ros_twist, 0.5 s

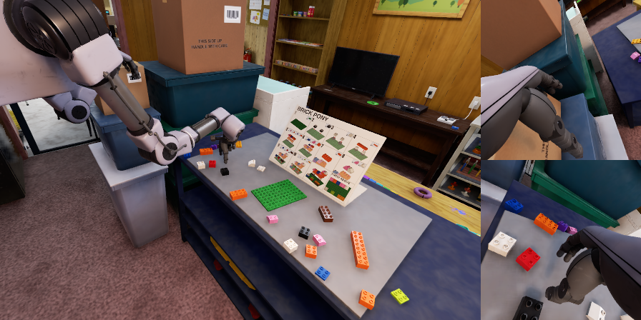R 557 -218 62, 0 0 -100, 70 71 0, 58, tips 15 11 124, 24 83 126, 5 83 126, -11 40 66, -27 38 60. L 470 275 352, 0 0 -100, -100 0 0, 96, tips 15 12 123, 26 -105 124, 5 -106 125, -16 -106 122, -40 -102 103. Base. Camera -218 -749 642, 73 42 -53, 52 -85 5

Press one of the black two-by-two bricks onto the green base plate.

right_twist: {linear: {x: -0.062, y: -0.048, z: 0.001}, angular: {x: 0.01, y: 0.00, z: 0.13}}
right_gripper: {position: 0.058}
right_thumb: {thumb_x: 0.000, thumb_y: 0.000, thumb_z: 0.000}
right_index: {index_x: 0.000, index_y: 0.000, index_z: 0.000}
right_middle: {middle_x: 0.000, middle_y: 0.000, middle_z: 0.000}
right_ring: {ring_x: 0.000, ring_y: 0.000, ring_z: 0.000}
right_little: {little_x: 0.000, little_y: 0.000, little_z: 0.000}
left_twist: {linear: {x: 0.000, y: 0.000, z: 0.000}, angular: {x: 0.00, y: 0.00, z: 0.00}}
left_gripper: {position: 0.096}
left_thumb: {thumb_x: 0.000, thumb_y: 0.000, thumb_z: 0.000}
left_index: {index_x: 0.000, index_y: 0.000, index_z: 0.000}
left_middle: {middle_x: 0.000, middle_y: 0.000, middle_z: 0.000}
left_ring: {ring_x: 0.000, ring_y: 0.000, ring_z: 0.000}
left_little: {little_x: 0.000, little_y: 0.000, little_z: 0.000}
cmd_vel: {linear: {x: 0.000, y: 0.000}, angular: {z: 0.000}}
